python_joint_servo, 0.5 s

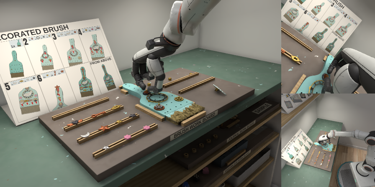R joints 46 16 105 27 30 -58, 551 -403 849, 3 -1 -100, 92 -39 3, 5, tips 24 48 155, 25 85 157, 9 63 97, -14 60 85, -31 56 78. Torso joints 369. Base. Camera 183 320 1205, 44 -80 -41, -89 -46 -4
arm.servo_j([0.809, 0.287, 1.836, 0.477, 0.524, -1.015])
arm.gripper.move(0.005)
arm.move_thumb(0.024, 0.048, 0.155)
arm.move_index(0.025, 0.085, 0.157)
arm.move_middle(0.009, 0.063, 0.097)
arm.move_ring(-0.014, 0.060, 0.085)
arm.move_little(-0.031, 0.056, 0.078)
torso.move(0.369)
base.move(0.000, 0.000, 0.000)

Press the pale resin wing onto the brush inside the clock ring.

arm.servo_j([0.791, 0.212, 1.897, 0.047, 0.422, -0.300])
arm.gripper.move(0.014)
arm.move_thumb(0.024, 0.042, 0.155)
arm.move_index(0.024, 0.092, 0.157)
arm.move_middle(0.009, 0.062, 0.105)
arm.move_ring(-0.014, 0.058, 0.093)
arm.move_little(-0.030, 0.056, 0.081)
